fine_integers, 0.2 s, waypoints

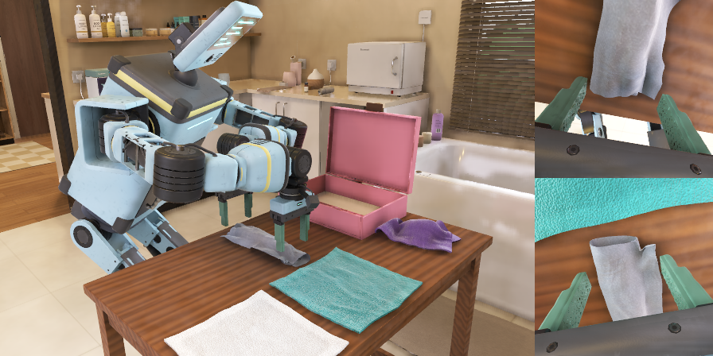R 503 -197 781, -1 -1 -100, -49 -87 1, 76. L 312 -86 781, -1 0 -100, -49 -87 1, 76. Base. Camera 754 -1196 1287, -28 91 -31, 96 29 -3
50336,-19671,78063,30260,-7984,-70,7553,31181,-8581,78081,30362,-7999,-214,7646,0,0,0

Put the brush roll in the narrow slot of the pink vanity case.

50722,-19341,75663,30275,-7979,-48,7553,31535,-7970,75681,30368,-8003,-207,7646,-2,-5,2
